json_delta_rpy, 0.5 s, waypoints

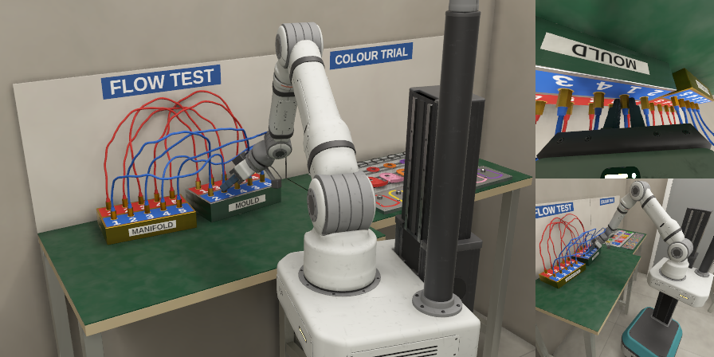R 178 -637 881, 59 -46 -66, 62 79 0, 14. Base. Camera 451 1033 1532, -22 -91 -35, -97 24 -2

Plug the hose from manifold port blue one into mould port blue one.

{"arm": {"position": {"x": 0.0, "y": 0.9, "z": 2.8}, "grip": 0.27}, "base": {"forward": 0.2, "left": 0.0, "turn_left": 0.0}}
